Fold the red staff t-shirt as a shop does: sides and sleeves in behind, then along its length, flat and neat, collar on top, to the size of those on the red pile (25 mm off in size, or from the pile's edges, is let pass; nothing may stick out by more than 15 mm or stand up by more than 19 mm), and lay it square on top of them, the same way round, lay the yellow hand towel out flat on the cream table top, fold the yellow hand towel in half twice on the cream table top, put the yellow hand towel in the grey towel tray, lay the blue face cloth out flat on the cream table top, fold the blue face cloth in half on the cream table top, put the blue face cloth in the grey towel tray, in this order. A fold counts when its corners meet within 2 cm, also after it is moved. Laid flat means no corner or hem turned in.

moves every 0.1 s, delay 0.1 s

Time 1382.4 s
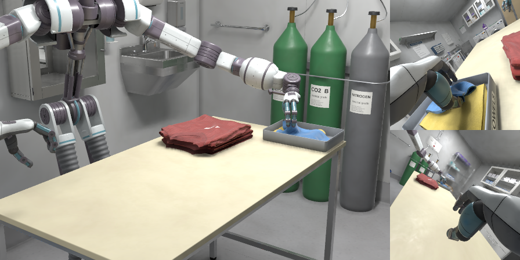C517 R381645661544587523576450541060t521518653i530598655m506598655e285581724 L607672840497587451506550587050t521478653i530407654m506407654e518612935

L498495499498500501500e501497504
L498495499e500497504
L497496498498500500500
L497496498
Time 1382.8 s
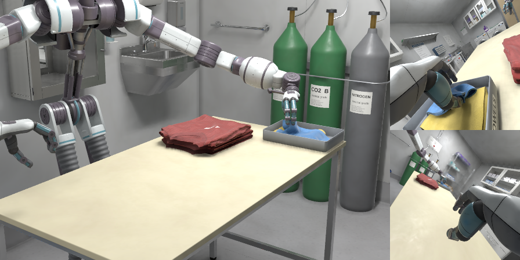C517 R381645661544587523576450541060t521518653i530598655m506598655e285581724 L607670839496586449505551586050t521478653i530407654m506407654e518611937

L496500498498500500500
L496500497498500500500
L497503497
L498504497499500500500
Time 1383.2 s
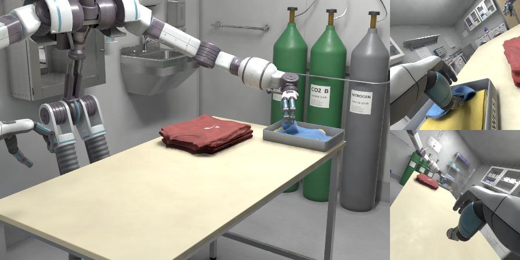C517 R381645661544587523576450541060t521518653i530598655m506598655e285581724 L605670838496584447505554584050t521478653i530407654m506407654e517612938

L498505497
L498506497
L498505498
L498505498
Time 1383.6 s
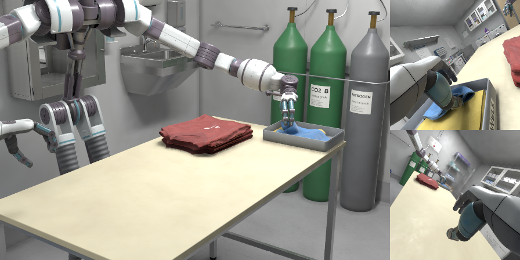C517 R381645661544587523576450541060t521518653i530598655m506598655e285581724 L604672837496584446505554584050t521478653i530407654m506407654e516614937

L499504498
L499504498
L499504499
L500504500
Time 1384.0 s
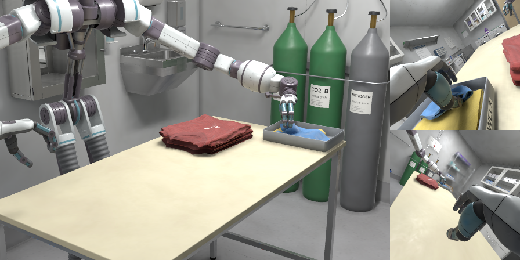C517 R381645661544587523576450541060t521518653i530598655m506598655e285581724 L603674836496584446505554584050t521478653i530407654m506407654e516615936

L500503500t500499499
L500503499
L500504499
L500504500t501500500
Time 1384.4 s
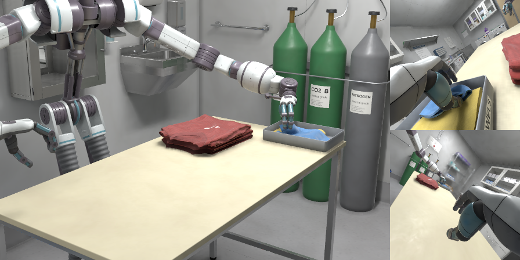C517 R381645661544587523576450541060t521518653i530598655m506598655e285581724 L603675836496584446505554584049t521477653i530407654m506407654e516615936

Lt501501501
L500499499
L500499499
hold
